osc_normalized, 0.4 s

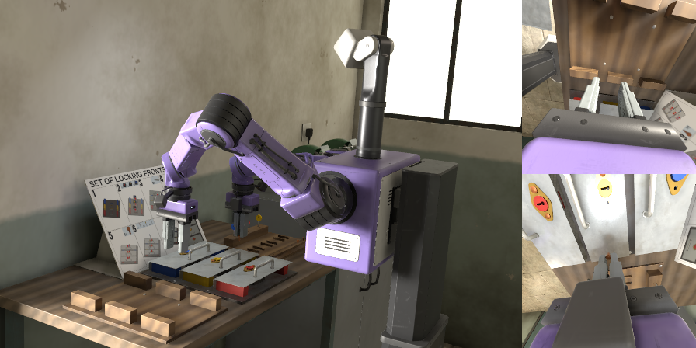R 484 -146 100, -1 -1 -100, 100 -3 -1, 8. L 450 240 158, 0 0 -100, 100 -5 0, 36. Base. Camera -502 1572 667, 47 -86 -19, -87 -48 6

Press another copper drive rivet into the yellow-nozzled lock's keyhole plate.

[0.064, 0.306, -0.139, 0.000, 0.000, 0.000, 0.99, 0.000, 0.000, 0.000, 0.000, 0.000, 0.000, 0.24, 0.000, 0.000, 0.000]
